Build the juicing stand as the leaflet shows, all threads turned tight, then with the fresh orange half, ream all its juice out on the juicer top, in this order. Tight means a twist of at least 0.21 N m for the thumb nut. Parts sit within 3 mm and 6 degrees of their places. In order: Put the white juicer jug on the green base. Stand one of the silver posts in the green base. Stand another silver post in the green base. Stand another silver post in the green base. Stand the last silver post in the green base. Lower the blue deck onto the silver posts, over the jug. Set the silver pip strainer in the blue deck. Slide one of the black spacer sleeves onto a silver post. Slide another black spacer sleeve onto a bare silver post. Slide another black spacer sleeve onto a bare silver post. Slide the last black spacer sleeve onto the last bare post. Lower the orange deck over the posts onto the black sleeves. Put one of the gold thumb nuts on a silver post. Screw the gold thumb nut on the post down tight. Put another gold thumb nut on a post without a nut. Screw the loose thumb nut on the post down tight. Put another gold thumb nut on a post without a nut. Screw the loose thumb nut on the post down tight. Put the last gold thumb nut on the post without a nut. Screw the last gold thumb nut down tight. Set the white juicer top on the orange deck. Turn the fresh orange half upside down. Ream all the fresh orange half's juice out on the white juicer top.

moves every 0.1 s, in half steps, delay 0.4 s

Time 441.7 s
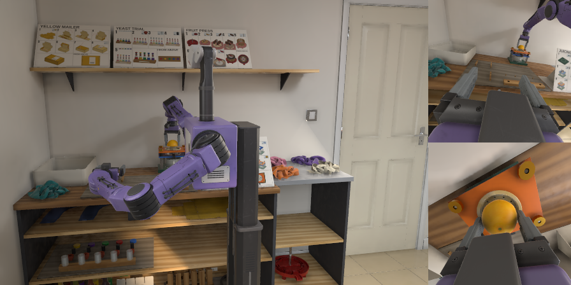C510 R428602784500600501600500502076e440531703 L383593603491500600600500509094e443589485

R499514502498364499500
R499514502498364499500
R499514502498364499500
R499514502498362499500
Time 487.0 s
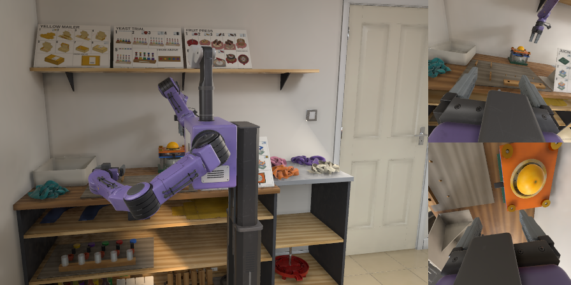C510 R446579759499600501479499598084e438505680 L383594603491500600600500509094e443589485

hold
R502500496
hold
hold
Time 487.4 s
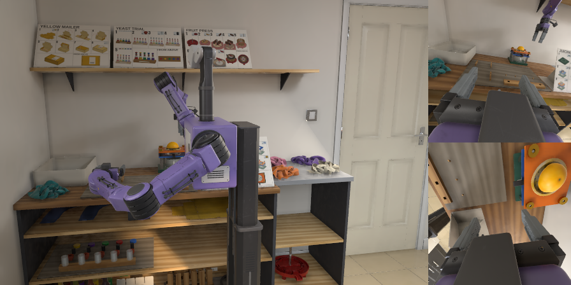C510 R447576744499600501479499598094e436499664 L383594603491500600600500509094e443589485

hold
hold
hold
hold
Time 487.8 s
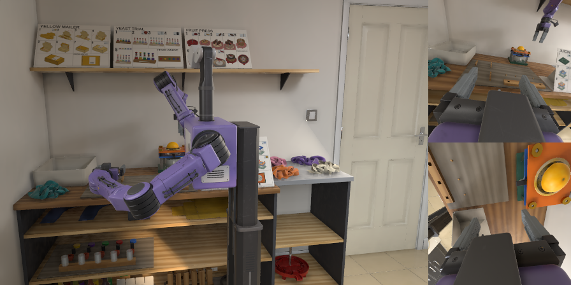C510 R448576742500600500479500598094e436498662 L383594604491500600600500509094e443589485

hold
hold
hold
hold
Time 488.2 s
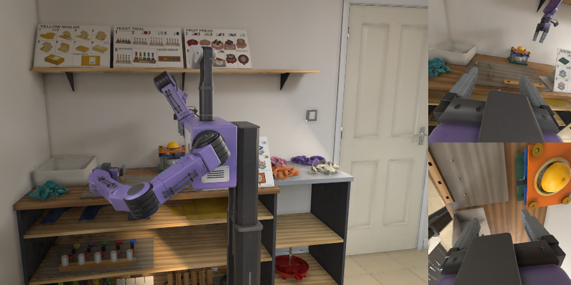C510 R448576742500600500479500598094e436498662 L383594603491500600600500509094e443589485

hold
hold
hold
hold
